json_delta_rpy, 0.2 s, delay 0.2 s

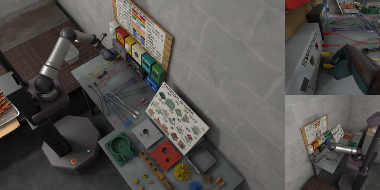R 655 143 23, 59 -17 -79, -27 -96 0, 10, tips 15 29 124, 15 64 126, 6 43 75, -10 40 66, -21 39 60. Base. Camera 27 -1000 1634, 32 39 -87, 79 -61 1

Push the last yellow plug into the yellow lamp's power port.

{"arm": {"position": {"x": 0.3, "y": -0.1, "z": -0.3}, "rotation": {"roll": -0.3, "pitch": -0.1, "yaw": -0.3}}}
